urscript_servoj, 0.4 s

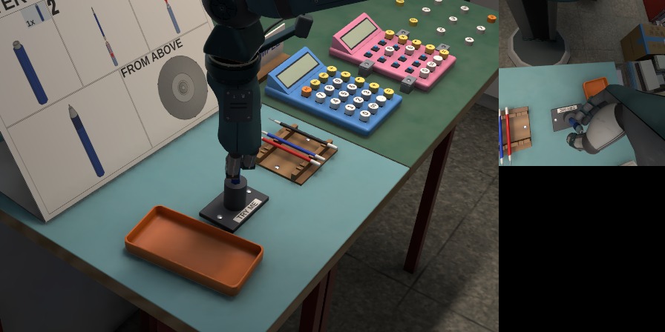R joints -17 22 93 65 -115, 550 107 119, 40 -45 -80, -53 60 -60, 26, tips 15 26 124, 21 67 125, 4 68 125. Torso joints 489. Camera 70 752 735, 45 -63 -63, -79 -61 5
servoj([-0.2887, 0.3900, 1.6233, 1.1321, -2.0071])
rq_move(186)
set_thumb([0.015, 0.026, 0.124])
set_index([0.021, 0.067, 0.125])
set_middle([0.004, 0.068, 0.125])
set_torso([0.489])

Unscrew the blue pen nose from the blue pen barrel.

servoj([-0.2665, 0.4787, 1.4914, 1.1697, -1.1103])
rq_move(185)
set_thumb([0.016, 0.026, 0.124])
